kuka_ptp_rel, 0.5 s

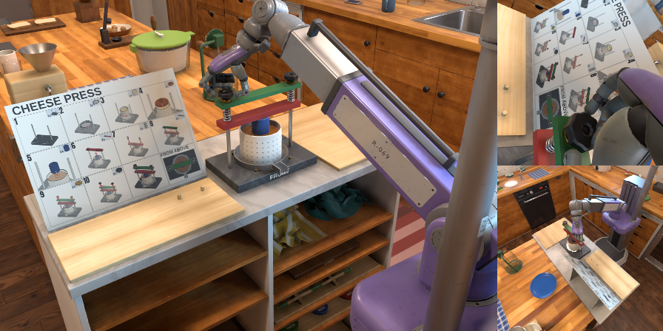R joints -9 117 138 27 -91 -43, 636 195 228, 0 0 -100, 51 86 0, 23, tips 16 19 106, 16 77 105, 7 36 87, -8 31 78, -18 32 70. Torso joints 562. Camera -383 698 698, 76 -42 -50, -50 -87 -3

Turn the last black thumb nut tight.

PTP_REL {A1 0.20, A2 0.03, A3 -0.4, A4 0.09, A5 -0.11, A6 -0.14}
GRIP(2.2)
SET_thumb({thumb_x 0.4, thumb_y 7.5, thumb_z -1.5})
SET_index({index_x 1.2, index_y -8.2, index_z -2.0})
SET_middle({middle_x 0.0, middle_y -1.7, middle_z -3.3})
SET_ring({ring_x 0.0, ring_y -0.9, ring_z -3.1})
SET_little({little_x 1.1, little_y -1.4, little_z -4.1})
